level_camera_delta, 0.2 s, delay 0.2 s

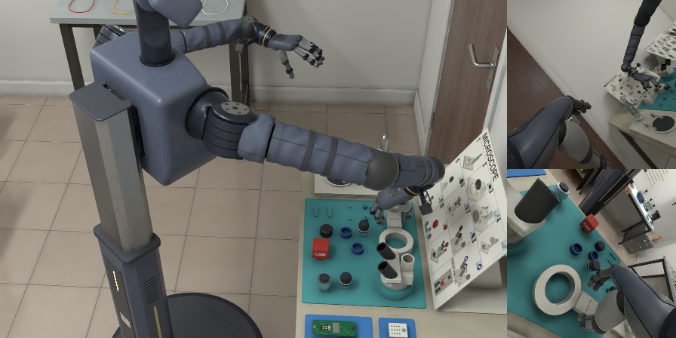R 350 1420 1381, 19 96 19, -98 17 11, 49, tips 15 15 124, 24 79 125, 6 79 125, -10 40 66, -21 39 60. L 123 1224 1834, 57 76 -31, -63 65 42, 96, tips 15 12 123, 21 -106 124, 4 -106 125, -13 -107 122, -28 -104 102. Base. Camera 2255, -2 66 75, 100 3 0

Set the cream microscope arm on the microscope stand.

R505528505500500500499t500500500i500500500m500499500r500500499l501500499 L500500500 B500500500
